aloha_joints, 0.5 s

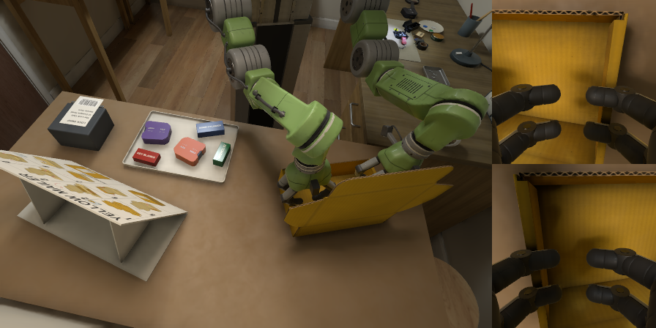R joints -8 4 50 58 137 141 50, 544 -82 74, 1 19 -98, 4 98 19, 21, tips 19 -19 131, 18 19 130, -18 19 130, -18 -19 131. L joints -6 7 46 59 136 144 42, 550 96 73, 0 -20 -98, 3 98 -20, 20, tips 19 17 129, 18 -19 130, -18 -19 130, -18 17 129. Torso joints 709. Base. Camera 802 -322 642, -54 17 -82, 21 98 6
[-0.108, 0.128, 0.803, 1.028, 2.369, 2.506, 0.735, 0.16, 0.019, 0.017, 0.129, 0.018, -0.019, 0.130, -0.018, -0.019, 0.130, -0.018, 0.017, 0.129, -0.143, 0.078, 0.873, 1.004, 2.391, 2.460, 0.876, 0.17, 0.019, -0.019, 0.131, 0.018, 0.019, 0.130, -0.018, 0.019, 0.130, -0.018, -0.019, 0.131, 0.709, 0.000, 0.000, 0.000]

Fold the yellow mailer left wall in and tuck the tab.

[-0.111, 0.121, 0.834, 1.005, 2.314, 2.528, 0.700, 0.21, 0.018, 0.024, 0.133, 0.018, -0.019, 0.131, -0.018, -0.020, 0.130, -0.018, 0.023, 0.133, -0.129, 0.049, 0.927, 1.001, 2.353, 2.513, 0.826, 0.22, 0.019, -0.025, 0.134, 0.018, 0.018, 0.130, -0.018, 0.018, 0.130, -0.018, -0.020, 0.131, 0.708, 0.000, 0.000, 0.000]
